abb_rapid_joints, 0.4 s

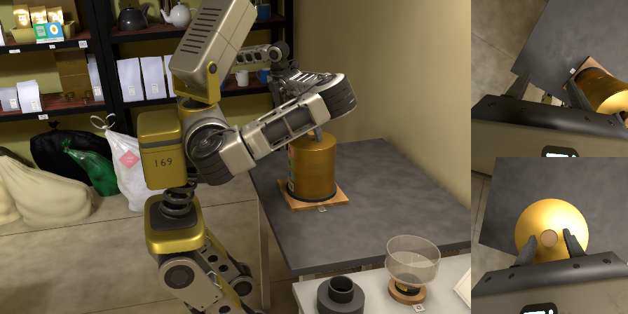R joints 115 6 -99 104 -91 71 -107, 396 89 1017, 36 18 -91, 46 -89 0, 52. L joints 116 73 -99 118 99 -98 65, 379 322 1028, 10 3 -99, 35 -94 1, 71. Torso joints 380. Base. Camera -48 -1076 1566, 15 88 -45, 98 -20 -6
T_ROB_R: MoveAbsJ [114.5,6.1,-98.6,104.1,-90.7,70.8,-107.5], vmax, fine, tool0;
T_ROB_R: g_MoveTo 51.8;
T_ROB_L: MoveAbsJ [116.5,73.3,-99.4,117.7,98.8,-97.6,64.7], vmax, fine, tool0;
T_ROB_L: g_MoveTo 70.5;
Set_torso [380.3];
Set_base [0.0,0.0,0.0];

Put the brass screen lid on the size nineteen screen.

T_ROB_R: MoveAbsJ [118.0,8.5,-95.3,106.4,-85.7,74.0,-107.2], vmax, fine, tool0;
